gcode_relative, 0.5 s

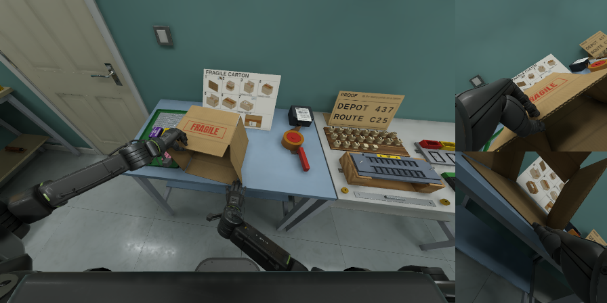R 394 -21 820, 23 -6 -97, 95 -20 24, 24, tips 47 87 62, 19 121 81, 3 128 87, -14 120 84, -34 103 72. L 540 166 1055, 38 -37 -85, -82 29 -50, 9, tips 12 -12 104, 16 -30 100, 6 -37 102, -11 -41 103, -23 -40 92. Base. Head 0 52. Camera 123 5 1530, 62 0 -79, 0 -100 0

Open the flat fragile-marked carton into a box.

T1 G91 G1 X0.5 Y-0.7 Z-0.4 A0.0 B0.0 C0.0 S9.7
T1 M100 (index) 1.3 -1.5 0.5
T1 M100 (middle) 0.5 1.0 -0.5
T1 M100 (ring) 0.0 0.8 -1.9
T1 M100 (little) 0.6 1.2 -1.2
T2 G91 G1 X-35.2 Y-79.1 Z25.6 A-0.5 B-5.6 C-1.4 S0.0
T2 M100 (thumb) -0.5 0.9 0.9
T2 M100 (index) -0.7 2.7 -2.0
T2 M100 (middle) 0.6 1.3 -1.0
